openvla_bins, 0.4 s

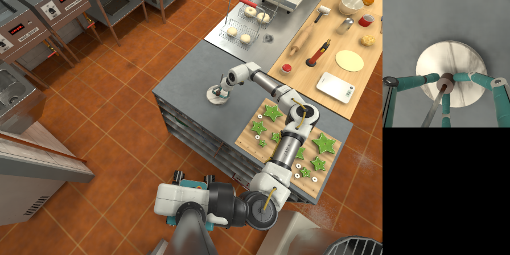R 182 -229 1145, -17 12 98, -41 90 -18, 31, tips 0 -21 199, 18 11 199, -20 11 200. Base. Camera 1028, 0 -36 -93

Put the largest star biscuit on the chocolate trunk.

128 128 128 128 128 128 52 128 127 128 129 129 128 127 128 128 128 128 128
